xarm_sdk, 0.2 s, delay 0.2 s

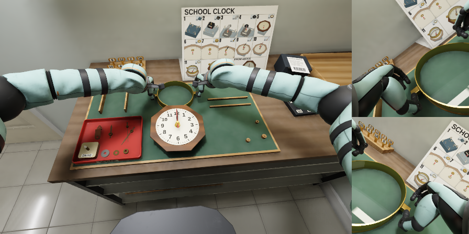R 621 -142 40, 0 21 -98, 100 1 0, 16, tips 15 20 90, 14 59 92, 6 37 62. L 619 40 39, 1 -20 -98, -100 -1 -1, 15, tips 14 -20 90, 14 -59 91, 5 -37 62. Base. Head -5 46. Camera 149 -8 520, 58 -6 -81, -8 -100 1
right.set_servo_cartesian([620.8, -141.6, 39.8, 179.7, -12.1, 90.6])
right.set_gripper_position(166)
right.move_thumb(14.6, 19.6, 90.2)
right.move_index(14.1, 59.2, 91.5)
right.move_middle(5.7, 36.8, 62.0)
left.set_servo_cartesian([619.1, 40.2, 39.3, -179.3, -11.6, -89.6])
left.set_gripper_position(159)
left.move_thumb(13.8, -20.0, 90.5)
left.move_index(14.3, -58.7, 91.4)
left.move_middle(5.2, -36.7, 62.1)
base.move(0.0, 0.0, 0.0)
head.move(-4.9, 45.9)

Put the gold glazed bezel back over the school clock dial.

right.set_servo_cartesian([621.3, -141.2, 23.1, 179.4, -12.1, 90.7])
right.set_gripper_position(169)
right.move_thumb(14.5, 19.6, 90.1)
right.move_index(14.4, 59.8, 92.0)
right.move_middle(5.7, 37.2, 61.3)
left.set_servo_cartesian([620.0, 40.1, 22.6, -179.2, -11.6, -89.6])
left.set_gripper_position(164)
left.move_thumb(13.9, -19.3, 91.0)
left.move_index(14.3, -58.0, 91.7)
left.move_middle(5.2, -36.7, 62.6)
base.move(0.0, 0.1, 0.0)
